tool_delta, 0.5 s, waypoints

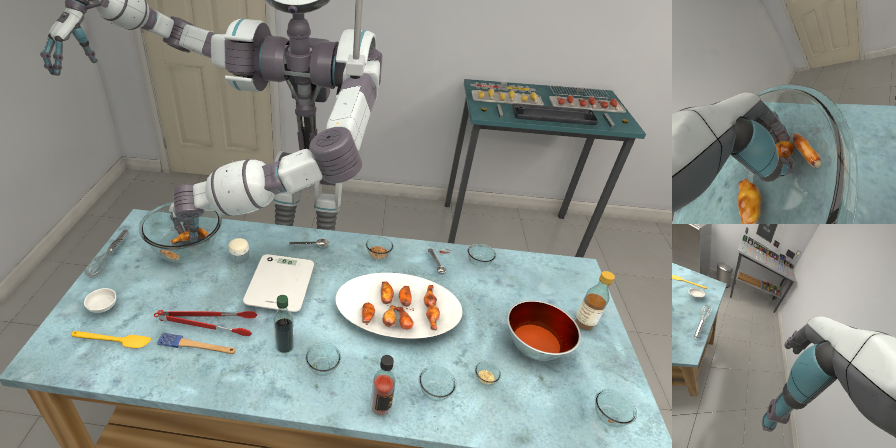R -861 611 1648, 0 100 -1, -54 -1 -84, 119, tips 21 -14 152, 30 130 154, 6 130 155. L -451 1025 1267, -1 100 7, 62 6 -78, 32, tips 21 -32 153, 30 -81 155, 6 -89 154. Base. Camera 1060, 2 61 79, 100 -3 0

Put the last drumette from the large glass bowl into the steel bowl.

R500500500t500500500i500500500m500500500 L496494411498499500485t501492499i500508498m500500500 B500500500
